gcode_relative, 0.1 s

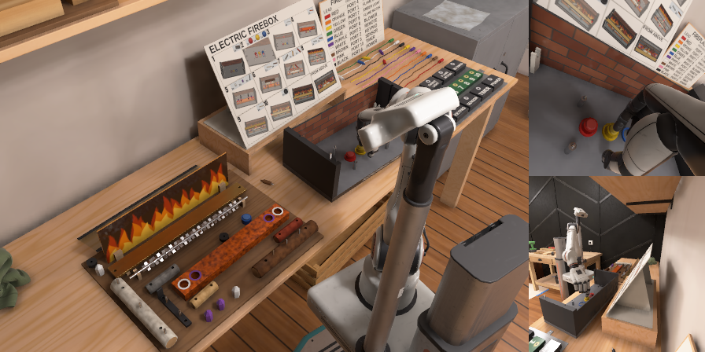R 507 -309 66, -1 0 -100, 97 -23 -1, 23, tips 21 36 176, 22 98 178, 9 62 105, -14 57 93, -30 55 84. Base. Camera -446 730 1199, 61 -40 -68, -54 -84 0

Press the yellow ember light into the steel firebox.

G91 G1 X-0.2 Y0.0 Z-2.3 A0.0 B0.0 C0.0 S22.5
